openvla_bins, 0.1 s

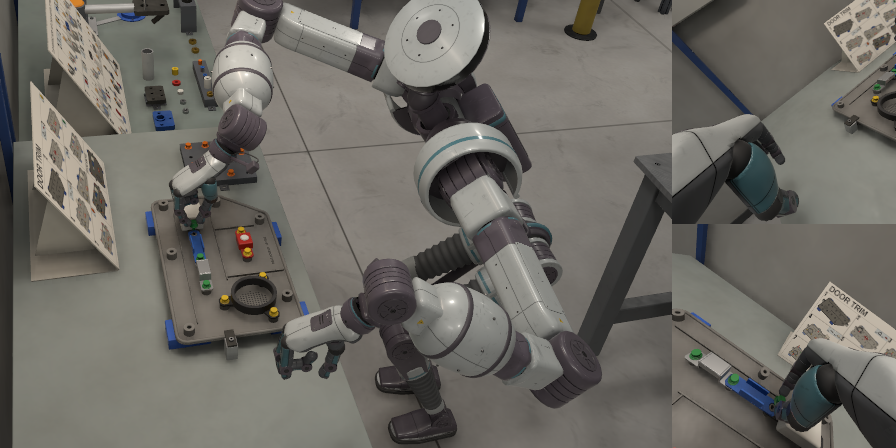R -330 -14 1914, -10 76 64, -94 14 -31, 1, tips 21 43 153, 24 74 155, 9 56 79. L -55 263 1485, -11 76 65, 99 1 16, 29, tips 22 -24 153, 22 -93 155, 9 -54 92. Base. Camera 1348, 10 -76 -64

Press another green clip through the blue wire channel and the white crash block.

128 128 128 128 128 128 1 128 128 128 128 128 128 128 128 128 128 128 128 128 128 128 62 128 128 128 128 128 128 128 128 128 128 128 128
